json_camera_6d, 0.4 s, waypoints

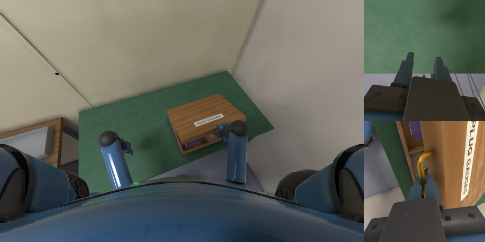R 215 74 783, -13 18 97, -35 -93 13, 10. L -320 189 768, 0 49 87, 98 -15 8, 40. Base. Head 0 60. Camera 903, 0 -50 -87
{"right": {"position": [0.215, 0.074, 0.783], "rotation": [-0.929, 0.322, -0.181, -0.348, -0.928, 0.131], "gripper": 0.010}, "left": {"position": [-0.320, 0.189, 0.768], "rotation": [-0.176, -0.857, 0.485, 0.984, -0.154, 0.085], "gripper": 0.040}, "base": [0.000, 0.000, 0.000], "head": [0.000, 1.052]}

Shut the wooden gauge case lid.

{"right": {"position": [0.223, 0.109, 0.820], "rotation": [-0.929, 0.325, -0.178, -0.359, -0.908, 0.215], "gripper": 0.007}, "left": {"position": [-0.319, 0.188, 0.769], "rotation": [-0.176, -0.856, 0.486, 0.984, -0.153, 0.086], "gripper": 0.040}, "base": [0.000, 0.000, 0.000], "head": [0.001, 1.051]}
